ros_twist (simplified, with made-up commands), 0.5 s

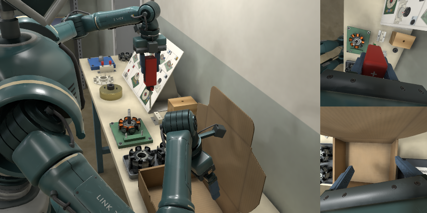R 417 -178 149, 36 10 -93, 26 -97 0, 110. L 444 322 248, 2 0 -100, 100 -1 2, 42. Base. Camera 95 -741 720, 30 82 -49, 94 -33 3

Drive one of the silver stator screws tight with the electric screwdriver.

right_twist: {linear: {x: 0.000, y: 0.000, z: 0.000}, angular: {x: 0.00, y: 0.00, z: 0.00}}
right_gripper: {position: 0.110}
left_twist: {linear: {x: -0.107, y: -0.025, z: -0.018}, angular: {x: 0.02, y: 0.04, z: 0.01}}
left_gripper: {position: 0.031}
cmd_vel: {linear: {x: 0.000, y: 0.000}, angular: {z: 0.000}}
